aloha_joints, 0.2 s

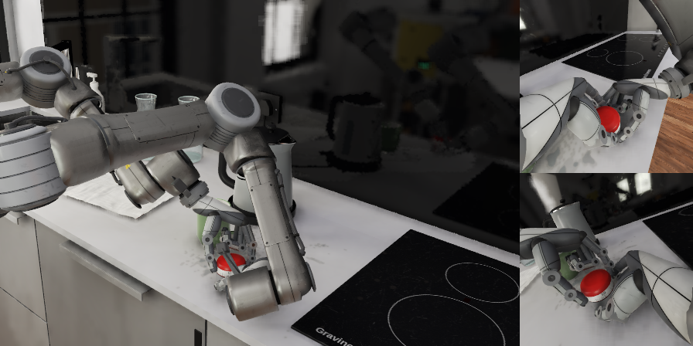R joints 89 34 146 114 -54 -112 -94, 438 -405 21, 33 75 -57, 91 -41 0, 36, tips 13 15 134, 16 86 136, 7 48 68, -11 46 60. L joints 102 -1 -105 85 51 -17 102, 437 -400 52, -37 -29 -88, -63 78 0, 35, tips 13 -16 134, 16 -86 136, 7 -48 67, -11 -47 60. Torso joints 740. Camera -430 -835 661, 84 37 -39, 42 -91 5
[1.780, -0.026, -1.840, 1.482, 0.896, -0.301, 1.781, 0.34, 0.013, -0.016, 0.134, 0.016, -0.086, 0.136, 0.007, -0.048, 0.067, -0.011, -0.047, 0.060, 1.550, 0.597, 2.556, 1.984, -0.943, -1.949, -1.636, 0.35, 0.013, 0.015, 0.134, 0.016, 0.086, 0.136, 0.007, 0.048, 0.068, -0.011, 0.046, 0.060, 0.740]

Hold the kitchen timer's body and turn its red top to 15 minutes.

[1.782, -0.026, -1.842, 1.481, 0.898, -0.295, 1.777, 0.21, 0.013, -0.018, 0.134, 0.016, -0.084, 0.136, 0.007, -0.048, 0.068, -0.011, -0.046, 0.060, 1.549, 0.596, 2.555, 1.982, -0.946, -1.951, -1.637, 0.22, 0.012, 0.017, 0.134, 0.016, 0.084, 0.136, 0.007, 0.048, 0.068, -0.011, 0.046, 0.061, 0.740]
